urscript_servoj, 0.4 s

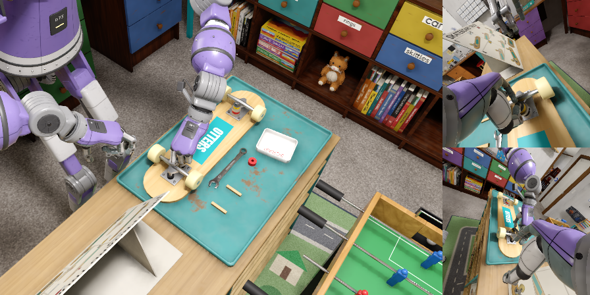R joints 99 71 -109 135 -126 35 -165, 332 -139 177, 0 0 -100, 50 87 0, 74, tips 15 2 124, 23 91 125, 6 91 125, -10 40 66. L joints 69 35 -77 93 74 -46 -32, 427 22 66, -1 1 -100, -17 99 1, 1, tips 18 -35 106, 19 -58 108, 7 -43 65, -10 -41 58. Torso joints 467. Base. Camera 827 -477 967, -30 53 -79, 80 59 9
servoj([1.7193, 1.2423, -1.9110, 2.3594, -2.1989, 0.6119, -2.8793]) # right
rq_move(57) # right
set_thumb([0.015, 0.002, 0.124]) # right
set_index([0.023, 0.091, 0.125]) # right
set_middle([0.006, 0.091, 0.125]) # right
set_ring([-0.010, 0.040, 0.066]) # right
servoj([1.1968, 0.6135, -1.3496, 1.6218, 1.2882, -0.8052, -0.5627]) # left
rq_move(252) # left
set_thumb([0.018, -0.035, 0.106]) # left
set_index([0.019, -0.058, 0.108]) # left
set_middle([0.007, -0.043, 0.065]) # left
set_ring([-0.010, -0.041, 0.058]) # left
set_torso([0.467])
set_base([0.000, 0.000, 0.0000])

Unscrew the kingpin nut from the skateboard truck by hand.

servoj([1.7219, 1.2442, -1.9098, 2.3620, -2.1976, 0.6142, -2.8800]) # right
set_index([0.023, 0.092, 0.125]) # right
servoj([0.8716, 0.5732, -1.1078, 1.8817, 0.3539, -1.0353, 0.5897]) # left
rq_move(255) # left
set_thumb([0.018, -0.041, 0.103]) # left
set_index([0.020, -0.049, 0.104]) # left
set_middle([0.007, -0.044, 0.063]) # left
set_ring([-0.010, -0.041, 0.057]) # left
